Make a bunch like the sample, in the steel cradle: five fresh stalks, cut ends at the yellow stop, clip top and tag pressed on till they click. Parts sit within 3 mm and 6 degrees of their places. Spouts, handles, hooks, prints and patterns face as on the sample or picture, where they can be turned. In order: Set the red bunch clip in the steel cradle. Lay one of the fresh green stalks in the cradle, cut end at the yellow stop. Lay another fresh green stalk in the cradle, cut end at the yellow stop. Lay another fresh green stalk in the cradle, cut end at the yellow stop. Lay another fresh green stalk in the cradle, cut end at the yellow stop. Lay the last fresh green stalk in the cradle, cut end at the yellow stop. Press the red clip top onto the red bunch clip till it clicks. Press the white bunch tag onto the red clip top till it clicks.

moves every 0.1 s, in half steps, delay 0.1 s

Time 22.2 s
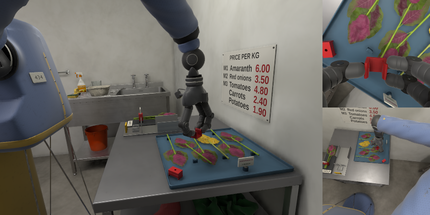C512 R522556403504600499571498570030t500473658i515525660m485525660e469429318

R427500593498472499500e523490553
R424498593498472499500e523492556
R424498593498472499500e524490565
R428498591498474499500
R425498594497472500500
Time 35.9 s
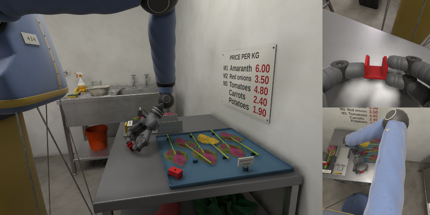C512 R459581429435570469455499590030t500473658i515525660m485525660e494444380

hold
hold
hold
Rt500503499m500497499
hold
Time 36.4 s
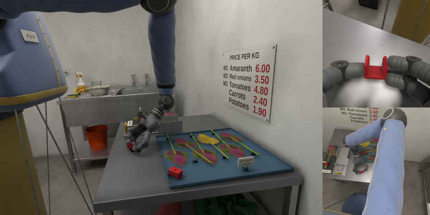C512 R459582429436570468455499590030t500472658i515525660m485525660e494443380

Rt500502499i500498499m500498499
Rt500501500i500500501m500499500
Rt500499500i500502500m500502500
Rt500497500i500503500m500503500
Rt500496500i500504500m500504500
Rt500493500i500507500m500507500
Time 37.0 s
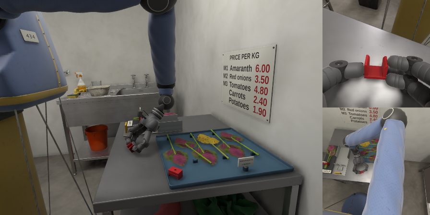C512 R459582429436570469455499590035t500470659i515527660m485527660e494443380

Rt500496500
Rm500506500
Rm500504500
Rm500503500
hold
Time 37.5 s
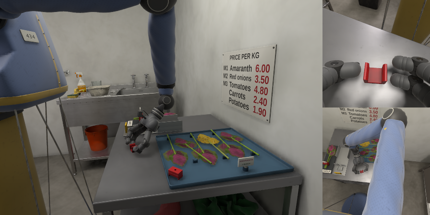C512 R459582429436570469455499590047t500465658i515533661m485535660e494443380

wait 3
R497500500m500500501
Rm500499500
hold
hold
R497498500502500494500m500499501
R497498500505500488500m500498501
R497496500510500479500
R499496502513500472500
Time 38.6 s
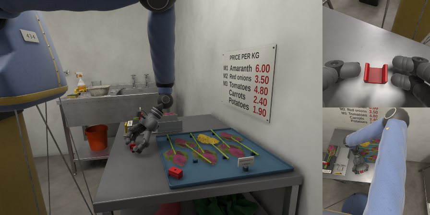C512 R459582429440574470455499589046t500465659i515533661m485534660e494441374

R499494502516502466500e495470432
R500494503517502465500
R500494503517502465500
R497498503517500465500
R499498502518500463500
